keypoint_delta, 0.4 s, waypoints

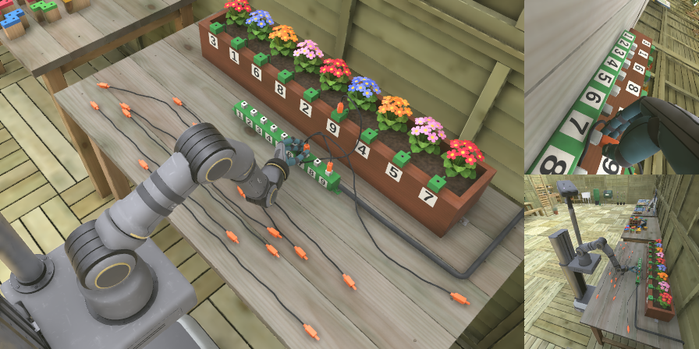R 114 974 826, 85 31 42, -39 -16 91, 6, tips 5 31 103, 18 48 106, 4 51 106. Base. Camera 1035, 0 79 61, 100 0 0

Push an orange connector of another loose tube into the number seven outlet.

R499492508501501495506507484t511524489i498479490m499489495 B500500500
